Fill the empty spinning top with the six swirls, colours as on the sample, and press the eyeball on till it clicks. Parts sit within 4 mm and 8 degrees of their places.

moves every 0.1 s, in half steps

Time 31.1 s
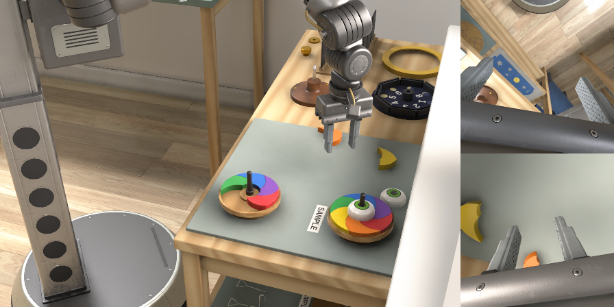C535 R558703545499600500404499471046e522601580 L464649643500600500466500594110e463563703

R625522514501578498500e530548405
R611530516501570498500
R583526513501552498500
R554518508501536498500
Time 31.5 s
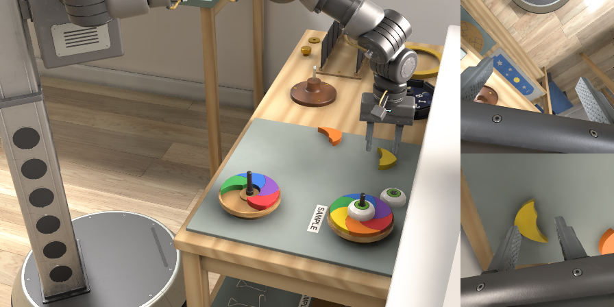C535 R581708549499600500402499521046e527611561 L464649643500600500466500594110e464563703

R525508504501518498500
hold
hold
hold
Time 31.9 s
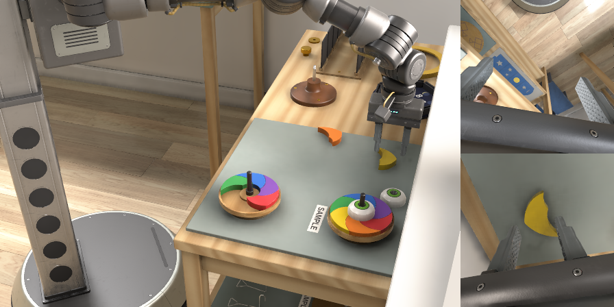C535 R586709549500600500405500532046e527614557 L464649643500600500466500594110e464563703

hold
R500510497
R500516497
R498518499
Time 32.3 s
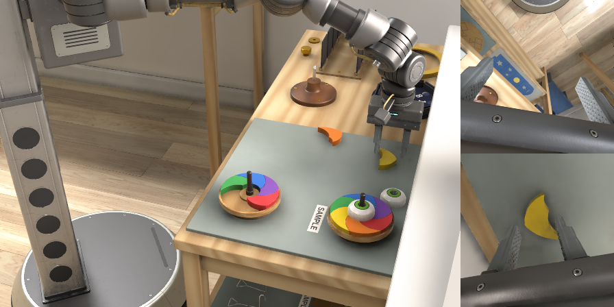C535 R586711549500600500405500532046e527615557 L464649643500600500466500594110e464563703

R502514501
R500510500
R498506499
R500502500
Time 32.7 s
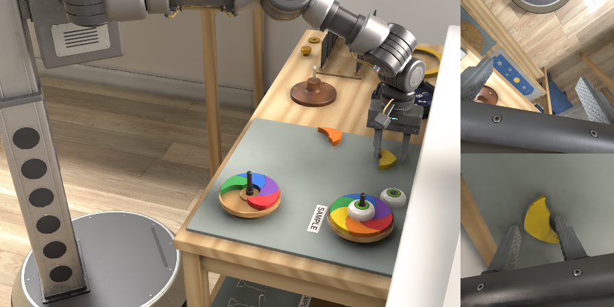C535 R586713549500600500405500532046e527617556 L464649643500600500466500594110e464563703

hold
hold
R500500500500502500480
hold
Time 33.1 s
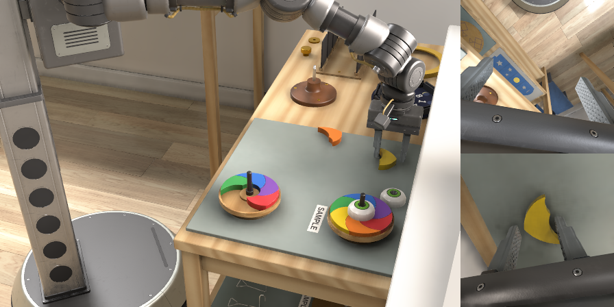C535 R586713549500600500405500532046e527617556 L464649643500600500466500594110e464563703

hold
hold
hold
R500498500500500500492
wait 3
R499488502
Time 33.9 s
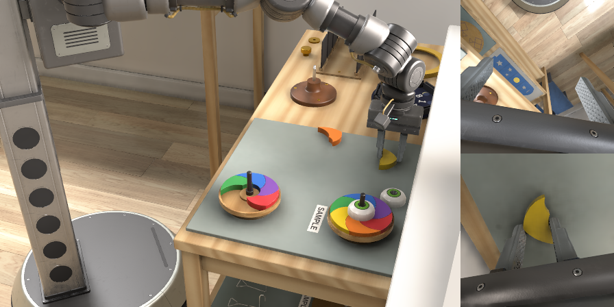C535 R586713549500600500405500533033e527617556 L464649643500600500466500594110e464563703

R496474499
R485454496
R466442489
R433446482
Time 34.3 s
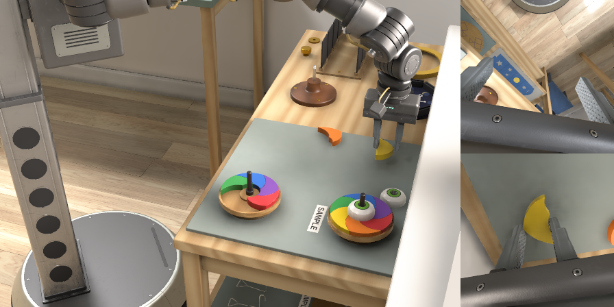C535 R582704548500600501405500532033e526608561 L464649643500600500466500594110e464563703

R403464476499496502500
R377482474499484502500
R364492477499468502500
R359498481499438502500
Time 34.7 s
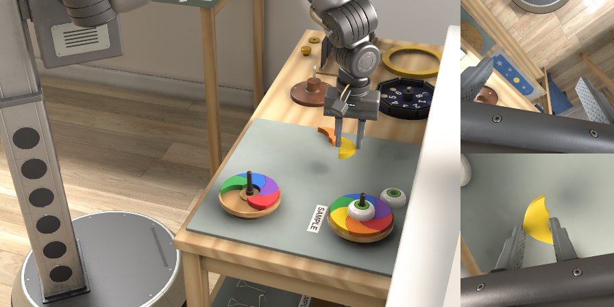C535 R558700543501600500402501518033e522597577 L464649643500600500466500594110e464563703

R358500482499410502500
R362502483499394502500
R366502484499388502500
R371504485500388503500
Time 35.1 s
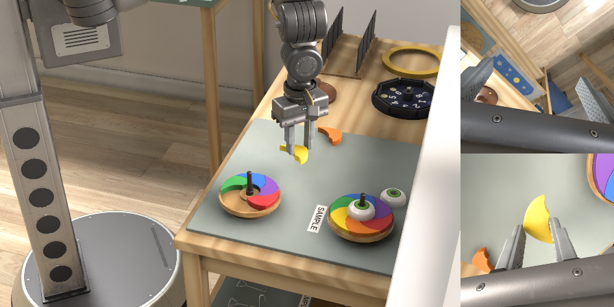C535 R535700540501600500409501458033e517600590 L464649643500600500466500594110e464563703

R375504483500390503500e499514504
R379502481500394503500
R381500478500396500500
R393500476500404500500
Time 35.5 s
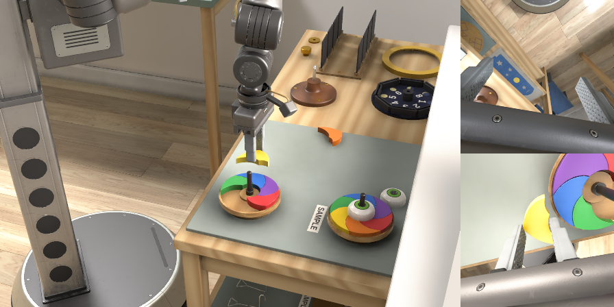C535 R511700536501600500460500408033e518602589 L464649643500600500466500594110e463563703

R423502479500428503500
R456502485500456503500
R477500487500474503500
R480500490500478500500
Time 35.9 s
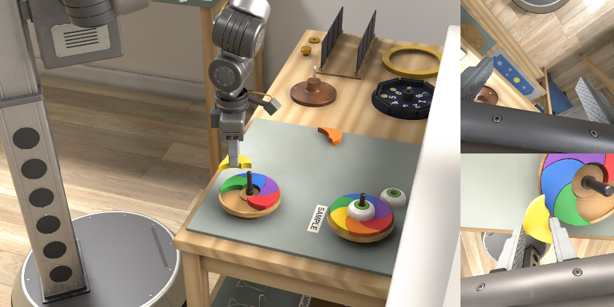C535 R499701533500600500498500400033e521603582 L464649643500600500466500594110e463563703

R480500490500480500500
R480500487500480500500e510486467
R480500487500480500500e509478459
R480498487500480500500e507466450
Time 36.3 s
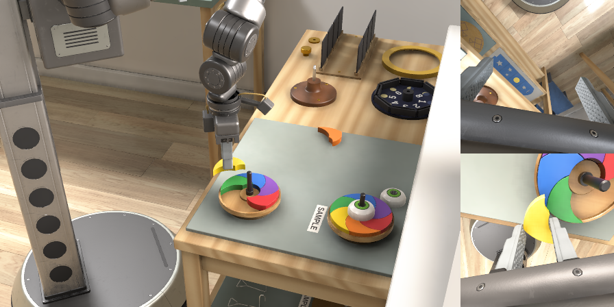C535 R495701530500600500512500401033e523601576 L464650643500600500466500594110e463563703

R475500483499482502500e504426415
R476500485499480502500e492368356
R482500491502482501500e472358318
R492498497500486500500e458392327
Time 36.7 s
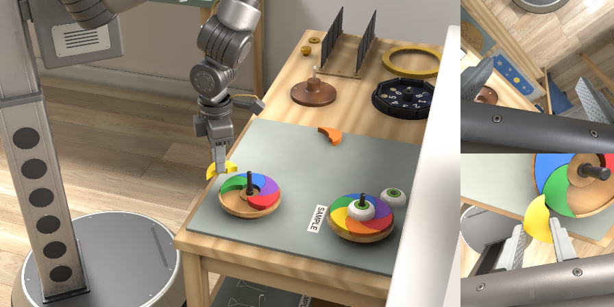C535 R491701528500600501525501403033e522581550 L464650643500600500466500594110e463563703

R498498499500492500500e470444397
Re488480463
hold
hold
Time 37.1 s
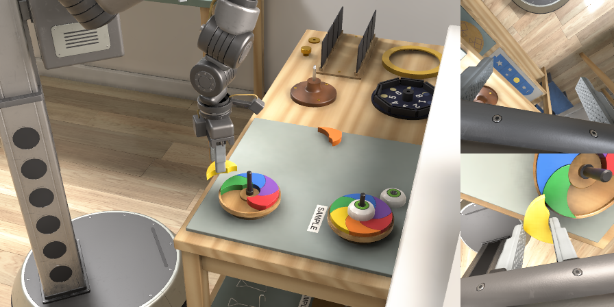C535 R491701528500600500527500404033e518574537 L464650643500600500466500594110e463563703

R501498498500498500500
R498500489500488500500e502502501
R500500477500470500500e503508500
R500500460500442500500e507518500
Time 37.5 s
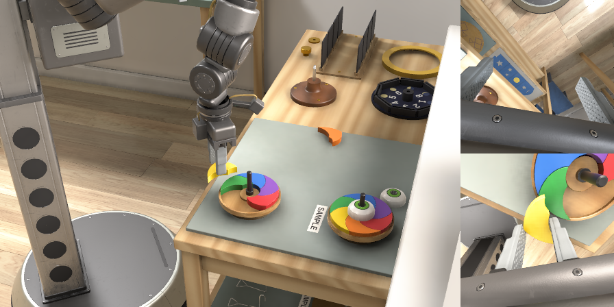C535 R491701525500600500540500408033e518575537 L464649643500600500466500594110e463563703

R504500445501416498500e507520488
R513504437501402498500e500510467
R524506438500404500500e489498454
R525508454498424499500e493496467
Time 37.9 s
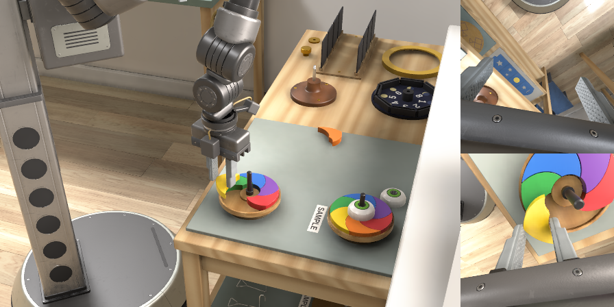C535 R494702513500600500586500449033e518577532 L464649643500600500466500594110e463563703

R519508472498450499500
R511506488500474500500
hold
hold
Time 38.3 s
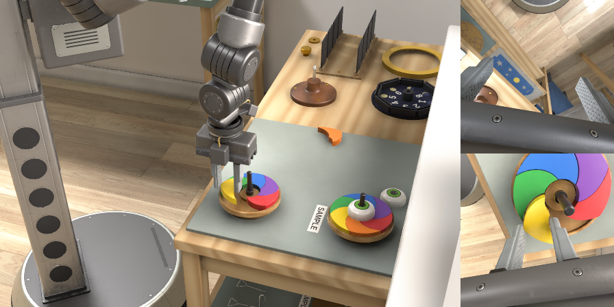C535 R496703511500600500593500464033e518577529 L464650643500600500466500594110e463563703

hold
R497502500498502499500
R497506500500504500500
R497510500500504500500
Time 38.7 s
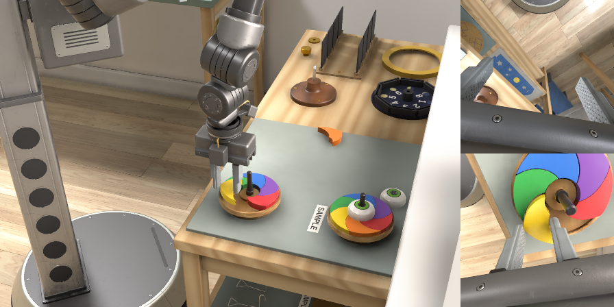C535 R496703511500600500593500463033e518578529 L464649643500600500466500594110e463563703

R499510502e510520510
R499512502500504500500e514524521
R500512503500504500500e513524520
R500510503500504500500e508518509
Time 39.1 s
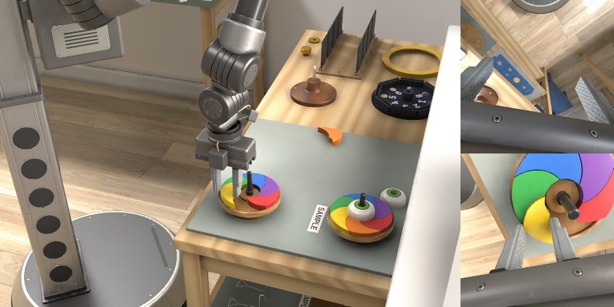C535 R496706511500600500592500461033e520582532 L464650643500600500466500594110e463563703

R500506500
hold
hold
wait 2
R499500502500500500513
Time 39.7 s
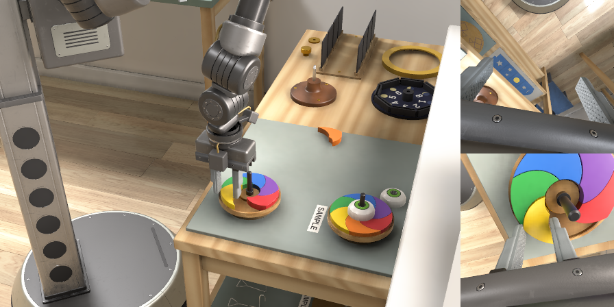C535 R496706511500600500592500460033e521583532 L464649643500600500466500594110e463563703

R499498502
R500488500
R500474500
R500448500
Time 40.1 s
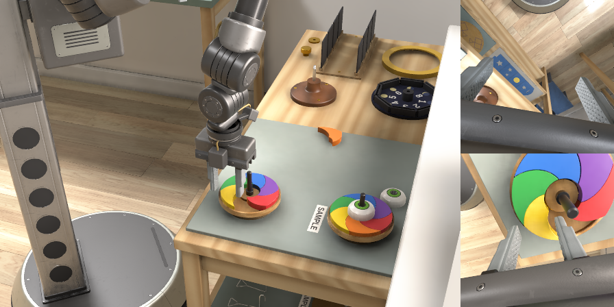C535 R496704511500600500592500460046e520581533 L464649643500600500466500594110e463563703

R500426500
R502418504
R507424510500498500500
R523448525500492500500e475446553
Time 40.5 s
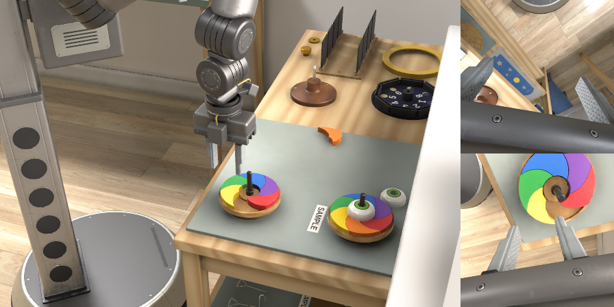C535 R496689512500600500592500461046e514566538 L464649643500600500466500594110e463563703

R545472544500486500500e487468570
R569490568499480502500e496490598
R584498584499478502500e507518636
R592506594500474500500e512554667
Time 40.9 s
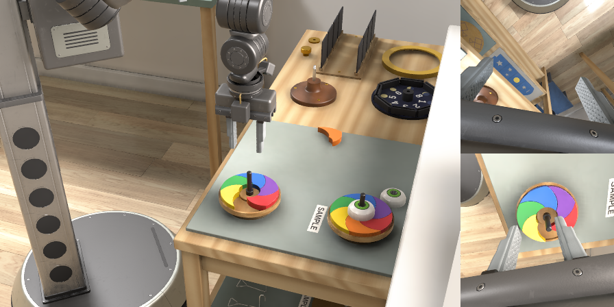C535 R509686524500600500596500472046e512563557 L464649643500600500466500594110e463563703

R592514597501474498500e508574662
R594528598501472498500e499582640
R593540596501472498500e496572605
R593550596500472500500e496562572
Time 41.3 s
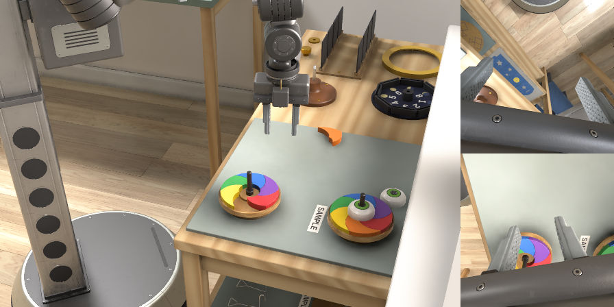C535 R527691543500600499600500491046e513578586 L464650643500600500466500594110e463563703

R594554594501474498500
R595556597501474498500
R593556596501474498500
R591552589501474498500
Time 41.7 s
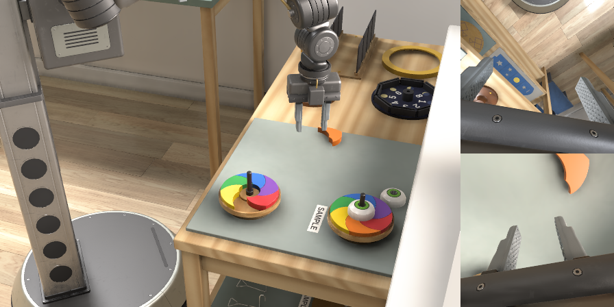C535 R545701562499600499600501509046e513590595 L464649643500600500466500594110e463563703

R582546580501476498500e507568518
R562534560501482498500e507552508
R539522537501490498500e505536504
R521510516e504514498
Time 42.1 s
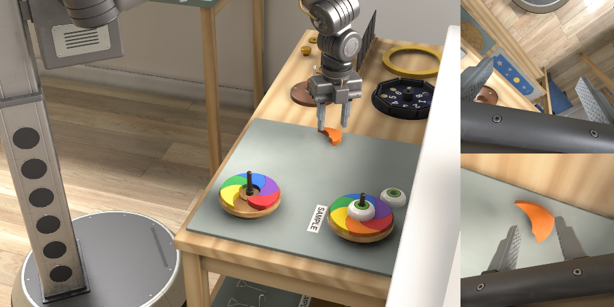C535 R558709575499600499598501521046e514600596 L464650643500600500466500594110e463563703

R508502503501498498500e502504497
hold
R500500497
hold
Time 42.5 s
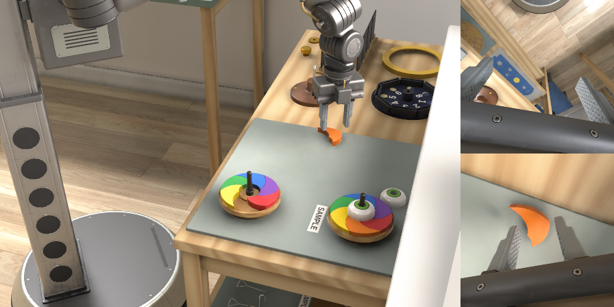C535 R559709576500600500597500522046e514601596 L464649643500600500466500594110e463563703

R500504500
R500512497
R501518496
R501518496500502500500
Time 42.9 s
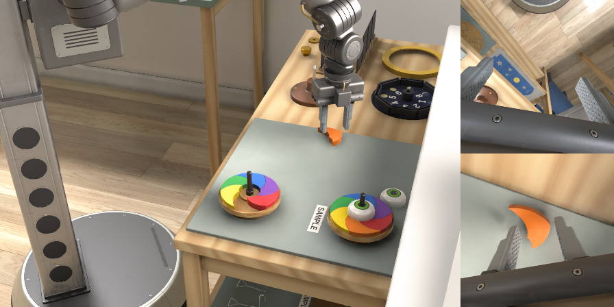C535 R559711576500600500597500522046e515602596 L464649643500600500466500594110e463563703

R501512498e499516504
R500506500e496518512
R499504502
hold
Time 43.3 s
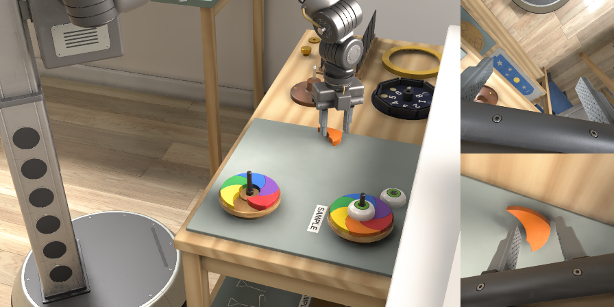C535 R559713575500600500598500522046e514605597 L464649643500600500466500594110e463563703

hold
hold
R500498500500500500480
hold
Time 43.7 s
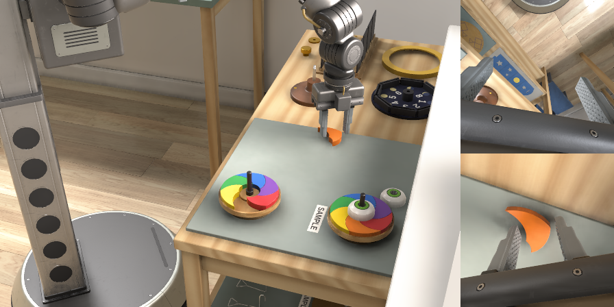C535 R559713575500600500598500522046e514606597 L464650643500600500466500594110e464563703

hold
hold
hold
R498500499500500500492
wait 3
R500488500
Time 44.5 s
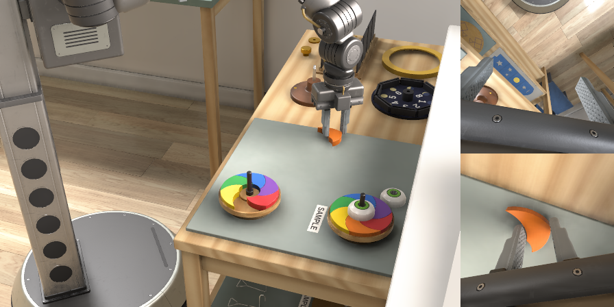C535 R559713575500600500598500522033e514605597 L464649643500600500466500594110e464563703

R498474499
R491452488498510499500
R481440473500524500500
R466444442500548500500
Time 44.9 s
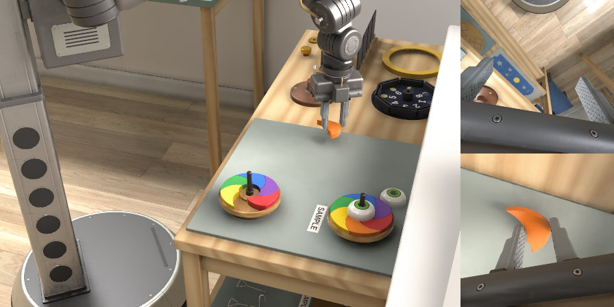C535 R558707574500600500598500517033e513599598 L464650643500600500466500594110e464563703

R455464413500568500500
R451484390500584500500e519462444
R450494377500590500500
R449500371499594502500
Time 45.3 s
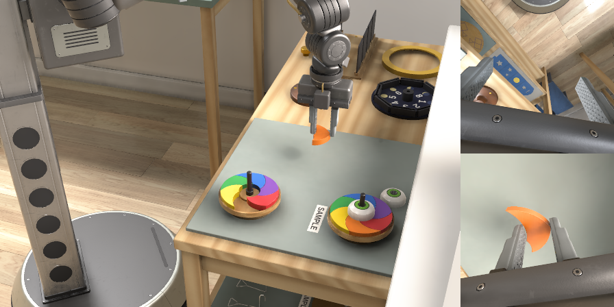C535 R548700553501600500593499462033e516591589 L464650643500600500466500594110e463563703

R452500371499596502500
R453500374500596500500
R452498371500596500500e525484391
R449500371500594500500e520486384
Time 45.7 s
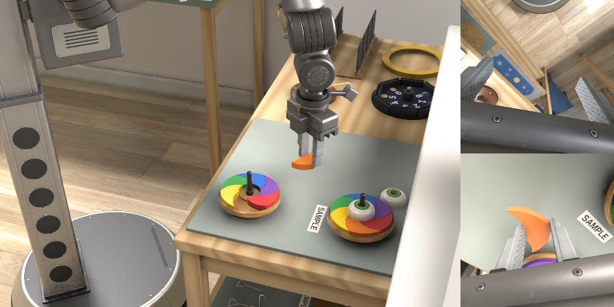C535 R540700531500600500556500417033e522588570 L464649643500600500466500594110e463563703

R450500374500594500500e512486381
R444500375499596502500
R437498382499594502500
R416500399499596502500
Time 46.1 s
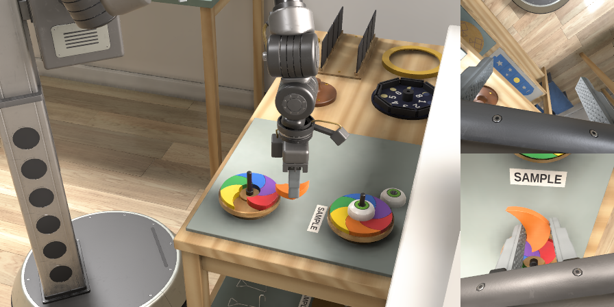C535 R528700503499600500486500401033e523586546 L464649643500600500466500594110e463563703

R402500428500594500500
R400502487498588499500
R409504537500580500500e494486491
R439506554499560502500e499492514
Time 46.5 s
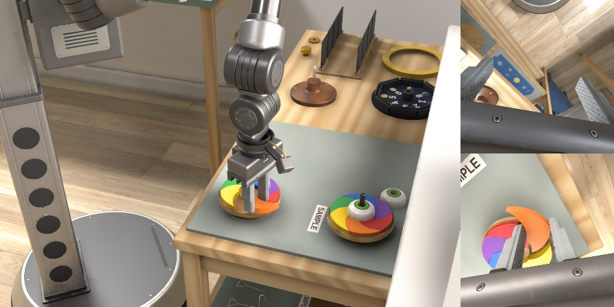C535 R508701497500600500431500427033e521584535 L464649643500600500466500594110e463563703

R466508545499538502500
R486508522499518502500
hold
hold
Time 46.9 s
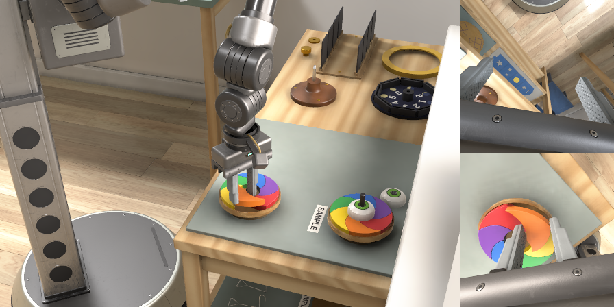C535 R504702503500600500419499441033e522585538 L464649643500600500466500594110e463563703

hold
hold
R500500503500502500500
R499502504
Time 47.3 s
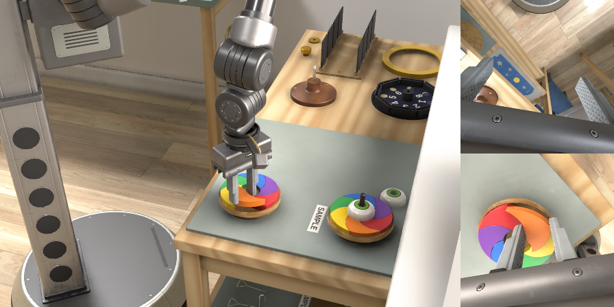C535 R504702503500600500419499441033e522585538 L464649643500600500466500594110e463563703

R498504503501502498500
R499504502
R500508500
R500510500
